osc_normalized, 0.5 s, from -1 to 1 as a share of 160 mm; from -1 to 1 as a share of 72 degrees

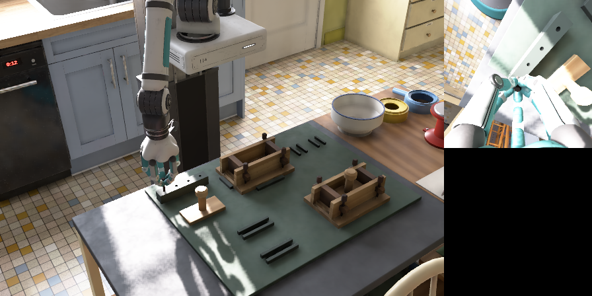R 400 -348 85, 0 0 -100, 94 -33 0, 10, tips 0 -14 146, 12 -4 147, 7 10 147, -8 11 147, -13 -5 146. Base. Camera 1406 -825 956, -68 46 -57, 57 82 -2

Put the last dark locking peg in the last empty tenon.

[-0.002, 0.018, 0.167, 0.000, 0.000, 0.000, 1.00, 0.000, 0.016, -0.010, -0.021, 0.006, -0.014, -0.014, -0.018, -0.012, 0.011, -0.018, -0.014, 0.023, 0.006, -0.015, 0.000, 0.000, 0.000]
